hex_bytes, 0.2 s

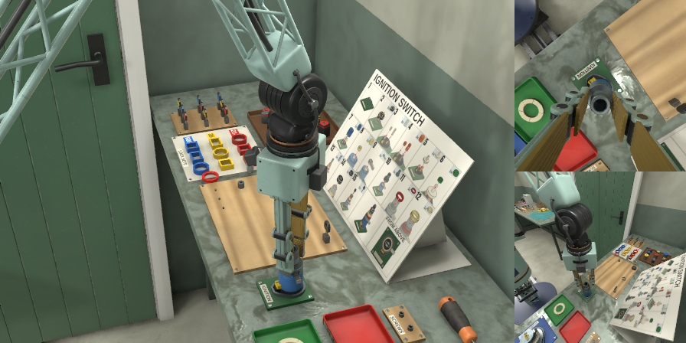R 51 846 1001, 0 100 0, 46 0 89, 39. Base. Camera 938, -1 55 83, 100 2 0

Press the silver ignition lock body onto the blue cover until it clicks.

800800800800800800C06800800800
